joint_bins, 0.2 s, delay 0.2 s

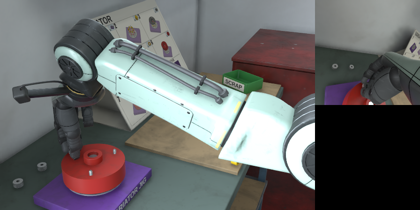R joints -6 18 91 -26 -82 43, 680 -9 891, 0 0 -100, 77 -63 0, 8, tips 20 43 148, 31 69 150, 7 71 149, -13 50 68. Torso joints 706. Camera 238 451 1278, 44 -79 -43, -88 -48 0

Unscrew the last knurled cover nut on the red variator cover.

141 126 131 167 138 68 0 128 128 128 128 128 128 128 128 128 128 128 128 128
